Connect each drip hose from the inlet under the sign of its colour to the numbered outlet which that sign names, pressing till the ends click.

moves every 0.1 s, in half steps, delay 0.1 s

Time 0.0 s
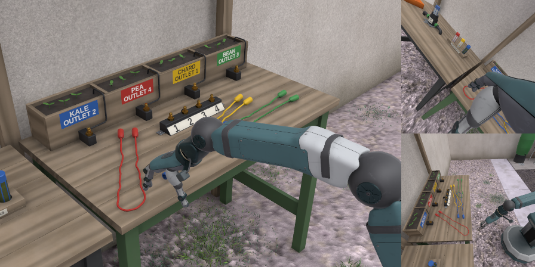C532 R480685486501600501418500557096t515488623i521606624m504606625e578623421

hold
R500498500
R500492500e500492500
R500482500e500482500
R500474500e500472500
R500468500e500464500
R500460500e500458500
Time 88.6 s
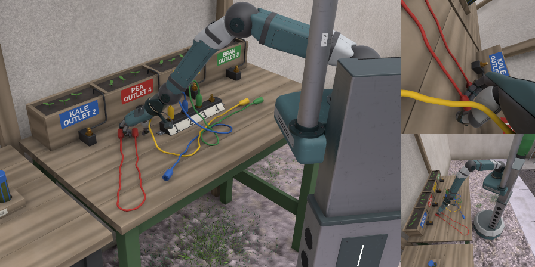C532 R446724617493590543401498488035t515522624i521572625m504572625e530607581

Rt500504500i500495500m500495500
Rt500503500i501495500m500495500
Rt500503500i501495500m500501500
Rt500503500i500494500
Rt500504500i500494500
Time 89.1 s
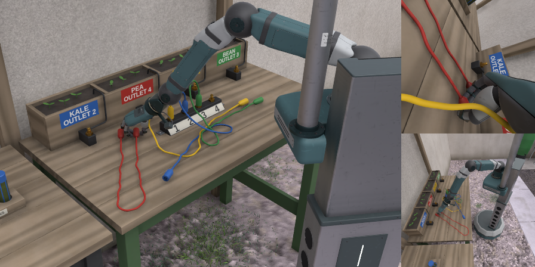C532 R446724617493590543401498488022t515528624i521566626m504565625e530607581

Ri500493499
Rt502515496i500488496m500493498
Rt504531487i499477491m501487496
Rt506542478i498470486m501483494
hold
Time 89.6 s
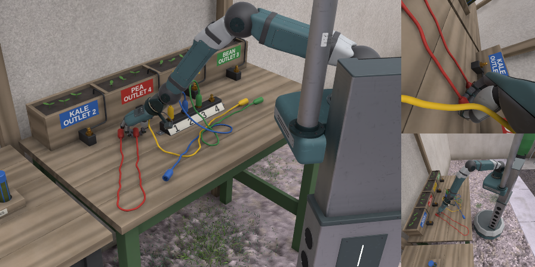C532 R446723617493590543401498488016t515532624i521563626m504563624e530607581

Ri498470485
Rt506540478i497469485m500485494
hold
hold
R502482490500498500500
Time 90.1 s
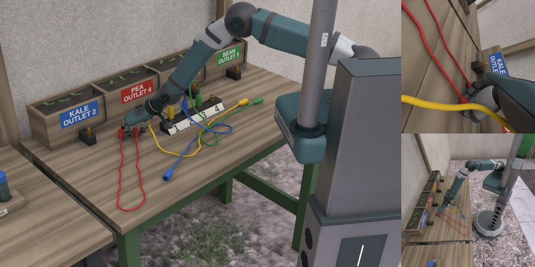C532 R446723617493590543401498488015t514533624i522563626m504563625e530607581

R502456480
R500424480498500502500t506539480i497470486
R503402486495504503500t505532485i497474489m501488495
R501386494493508505500
R500380500493510505500t506536482i495473488m501486494
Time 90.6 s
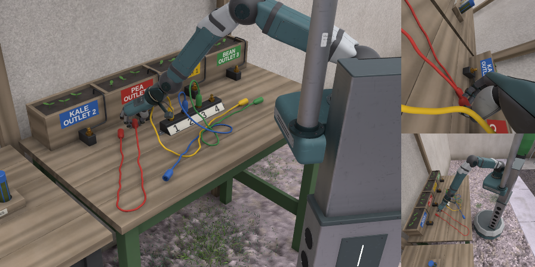C532 R447709614491590542401496488015t514533624i525562626m504564625e534595578

R502378502490510506500t507541479m500484493
R503378507490512506500t508540480
R502376511488516508500t508533485i496476490m500487495
R501380516483522513500t508531487i498477490m500489496
R502404527478530518500
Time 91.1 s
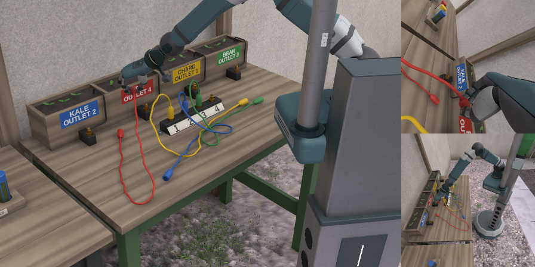C532 R447676614490593535401489500015t511532624i522562626m504563625e545574574

R503430535473536523500
R504458540470540524500t507534485i501474488
R505478542468540526500t506538482i502471487
R505494542467540528500t506542479i501469485m501490496
R505500544467538528500t507543477m501488495
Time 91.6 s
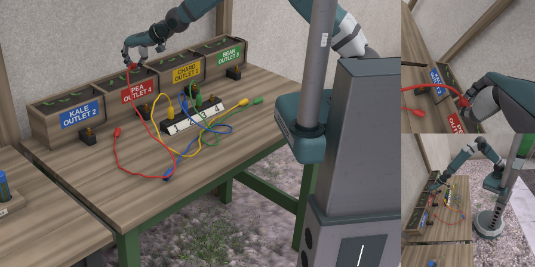C532 R447660622479596515410474536015t513531624i521562626m503561625e552568575

R505502542469538530500t506538482i498474488m501489496
R505500542469536530500t506532487i498478491m501491496
R507502542469536530500
R507504542467536532500m501490496
R507506542466534534500t508531487i496480492
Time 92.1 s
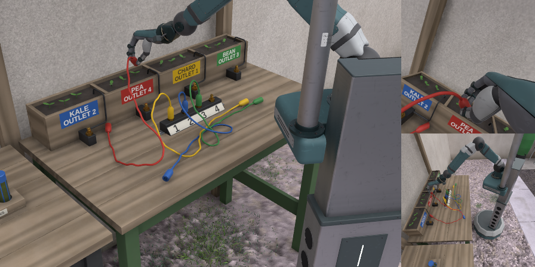C532 R447659633455589498438470572015t510532624i524560626m504563625e553570580

R508506541468532534500
R508514541468532534500
R506526538466530536500i499478490
R506546536466528534500
R506566530468524532500
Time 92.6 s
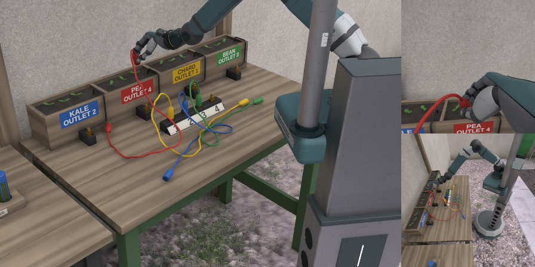C532 R448662643428569491471482594015t509532624i521561626m504564625e551575586

R504576519476518527500i497481492
R503574513484512519500
R504556509489508512500
R505538505494506509500
R503518503t510532487
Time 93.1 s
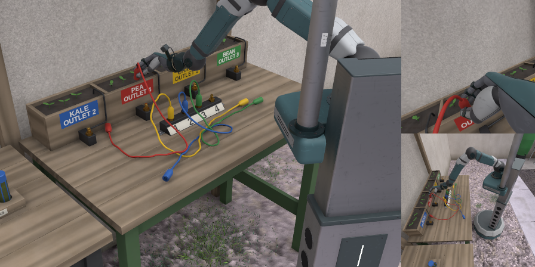C532 R448679648414550491488498599014t509532624i524560626m504564626e544589592

hold
Rt510534485i496480491m500488495
R500500500498500500500t509532487i497481492m499489496
R500500500i497480492
Ri499478491m500490496
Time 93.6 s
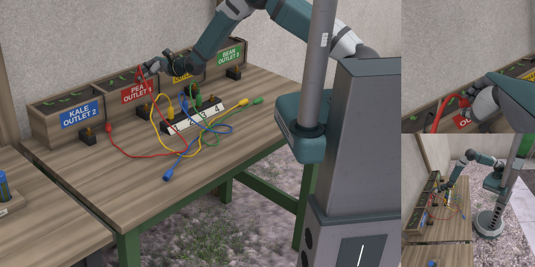C532 R448682648413548491490499599015t510532624i521561626m504563625e544591593

R502500500i497479491
R506510501497502497500
R507524504492502492500i496482492
R511536505488504489500i498478491m501491497
R517542506486504489500
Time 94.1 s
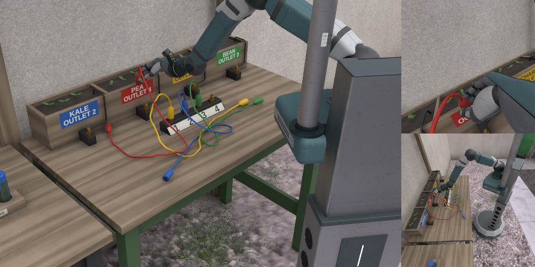C532 R449684648414550490490502600015t510532624i522562626m503563625e544591593

R519546506485506486500t508531487i497479492
R517546506485506486500
R513542505488504489500
R510536502492502492500
R506526501
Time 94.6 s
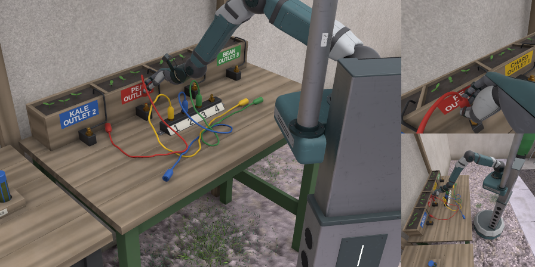C532 R453697650419557487496516599015t511533624i523562626m503564626e543595596

R503520503
R502516502
R502514500
R502514500
R500514500
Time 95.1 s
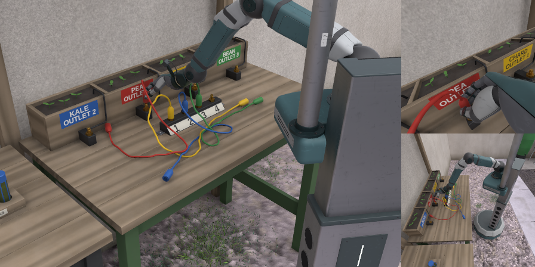C532 R454702650420559486496518598015t511533624i523562626m503564626e542599597

R500514500
R500512500
R500508500
hold
hold
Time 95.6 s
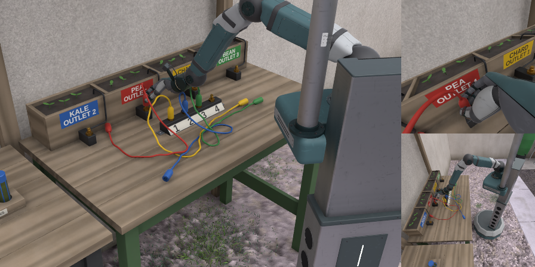C532 R454706650420559486496518598015t511532624i523562626m503563626e541602597

R501510494496502499500
R502518490492502500500
R503524486492502500500t507534484i497476489m500489495
R501528484492502498500t508537482i496473487m500486494
R500530480492502498500t510540479i496470485m501484493
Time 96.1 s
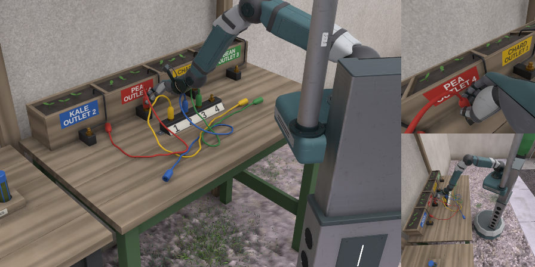C532 R454707650419558486498521598015t510534624i523562626m503565626e541603597

R501536476490502498500t510540478i496469485m502482493
R500540473490502498500i494470485m502481492
R501540469491502496500
R499542467491500496500
R498540471
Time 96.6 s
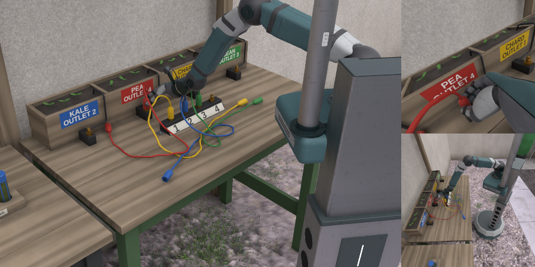C532 R454709649418556486500525597014t511536623i524563627m504568626e540604597

R498532481493500494500
R498522491493502494500
R498514498
R498508500495502497500
R498508500
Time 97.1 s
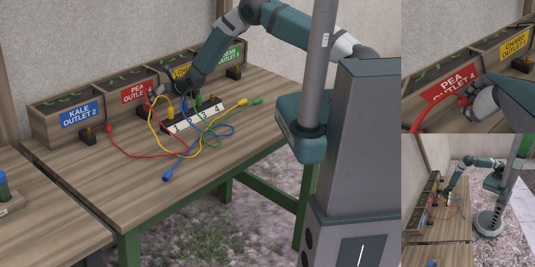C532 R454709649419557486501526596014t510536623i524562626m504567626e541604597

R500508498
hold
R500510498
R500500502500500500500 B500500500
hold
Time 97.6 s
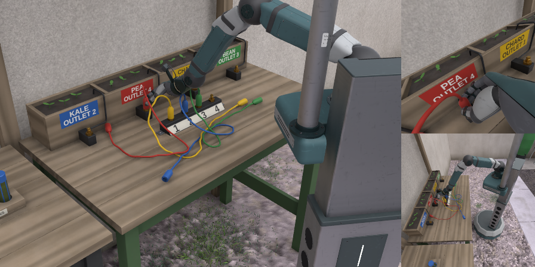C532 R454709650419557486502527596014t509534623i523561626m504566626e541604597

hold
R500502500
R500500500
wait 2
Rt513540478m501483493
Rt513539480i496472486
Rt506520493i498486495m500492497
Rt499500500i499500500m499500500
Rt500498500i499503500m500502500
Rt500496500i500504500m500505500
Rt503488500i500512499m500512500
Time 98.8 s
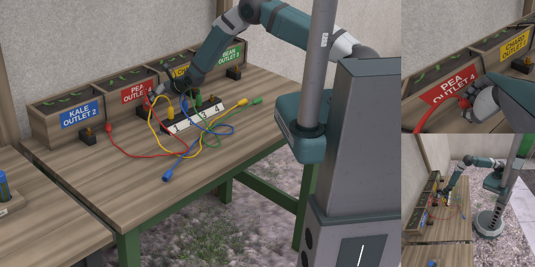C532 R454709650419557485502527596019t507531623i523563626m504567626e541603597

Rt506487501i499512499m500510500
Rt506491500i498507499m500503499
Rt504498501m500497500
R510492500t502501500i499498500m500496500
R526478502500502500500
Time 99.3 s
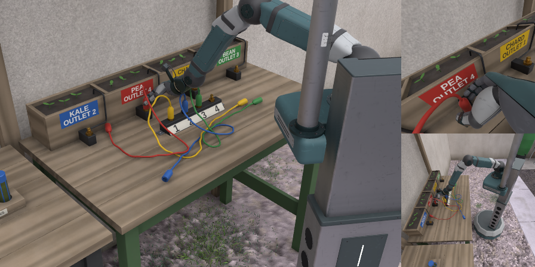C532 R454709650419557486502527596039t514520624i521574625m504574626e541603597

R532454505500504500500t501501500
R530430504502502500500
R518410500502498498500
R507396495505496497500i500499500m500499500
R496390491507492495500
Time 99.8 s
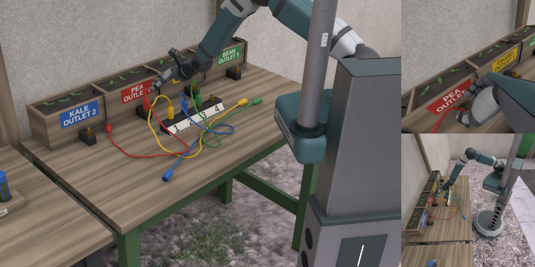C532 R461692651420558487504526597036t515521624i521572625m504573626e546589596

R485392482510486492500m500498500
R472416469517478487500t501504500i500498500
R459446454524468485500t501513498i500492499m500495499
R454472449528464484500t501506499i500496499m500497499
R452484447530462484500t501516496i499489497m500493498
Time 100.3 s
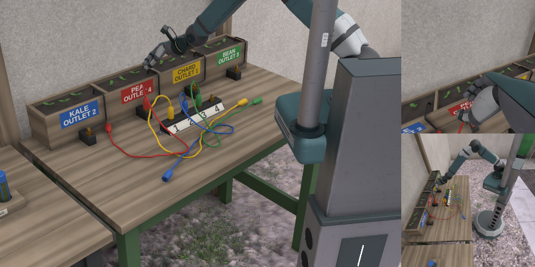C532 R455670643429568482486511598025t515528624i521567625m504569625e552575588

R457488452528466486500t499495501i500503500m500501500
R466488460523472489500m500502501
R476490470516480493500t499490502i501507502
R482490480510488494500
R490494488505492497500
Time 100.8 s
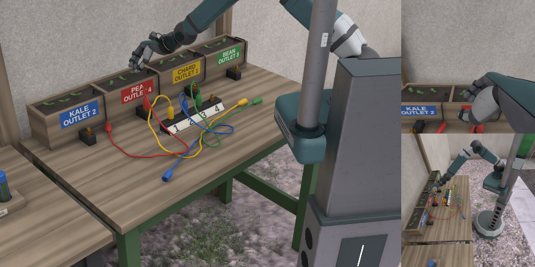C532 R446668633442579481462493592028t515525624i521569625m504569625e549574583

hold
hold
hold
R500500500500500500500 B504500494
B513500479
B524499461
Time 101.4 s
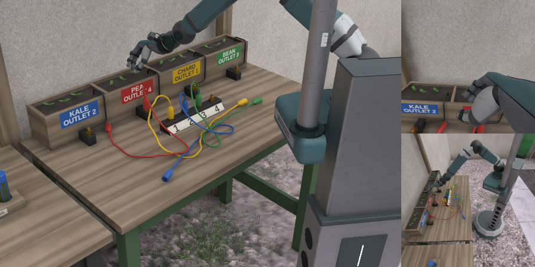C532 R446667633443580482460492591029t515525624i522570625m504569625e549574583

R502502509 B532498448
R503502507 B535498445
B531499453
B522499467
B510500484
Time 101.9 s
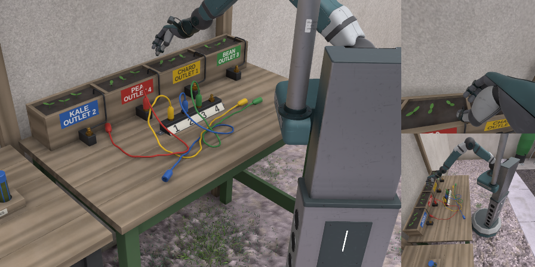C532 R464668676441580492476493597029t515525624i522570625m504569625e558574608

R497498493
hold
hold
R503500505
hold
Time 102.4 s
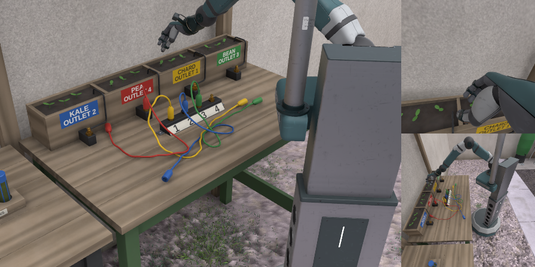C532 R467667681441580493479492597029t515525624i522570625m504569625e559574612

hold
hold
hold
R492494488505492495500
R481488473512484490500
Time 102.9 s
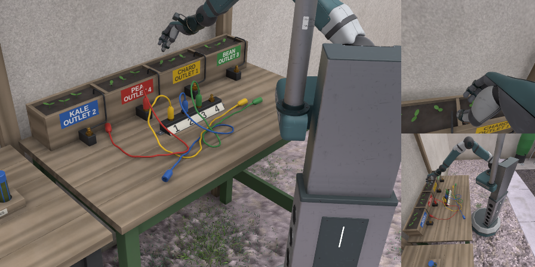C532 R468667681441580493479492597029t515525624i522570625m504569625e559574612

R472484461519476488500
R465482454524468483500
R459478444529464480500
R456476439531460480500
R454480437533460481500
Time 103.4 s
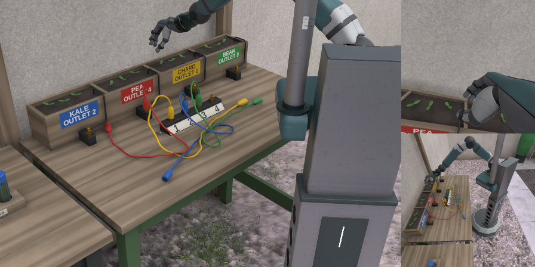C532 R461663671454588496454479586029t515525624i522570625m504569625e558572607

R455486435533460481500
R453490433532460483500
R453492433534460483500
R453496433534460483500
R454498431534460485500
